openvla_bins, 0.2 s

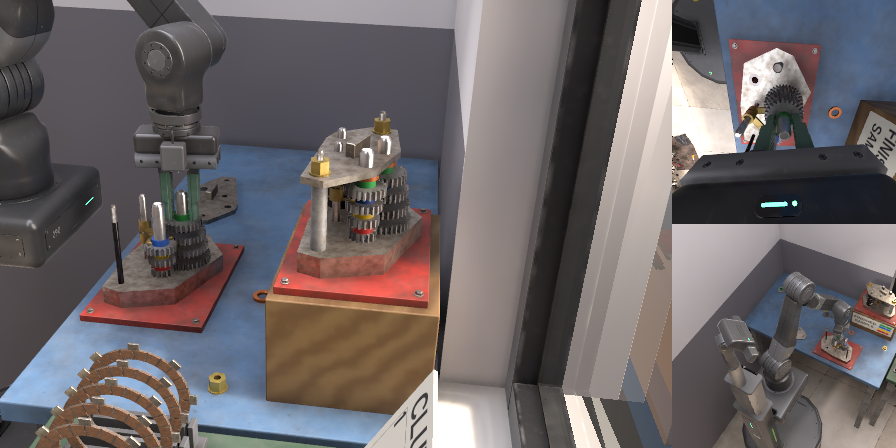R -221 -19 1059, -3 90 43, 100 2 3, 23. Base. Camera 566, 3 -90 -44

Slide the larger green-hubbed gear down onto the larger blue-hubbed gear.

127 128 128 128 128 128 88 128 128 128
